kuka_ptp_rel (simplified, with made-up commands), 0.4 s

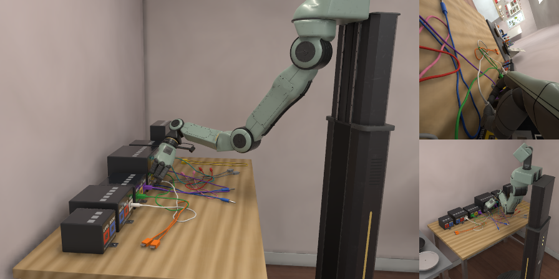R joints 45 30 67 47 -100 -125, 594 -293 37, 43 -3 -90, 18 98 6, 0, tips 24 42 130, 25 67 131, 8 54 76, -13 52 67. Torso joints 656. Base. Camera 646 1164 525, -18 -96 -20, -98 18 1

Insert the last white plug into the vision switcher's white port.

PTP_REL {A1 2.47, A2 -6.08, A3 5.90, A4 7.28, A5 6.96, A6 -10.00}
SET_thumb({thumb_x -0.9, thumb_y -3.6, thumb_z 2.5})
SET_index({index_x -1.0, index_y 3.8, index_z 3.2})
SET_middle({middle_x 0.0, middle_y 0.0, middle_z -0.9})
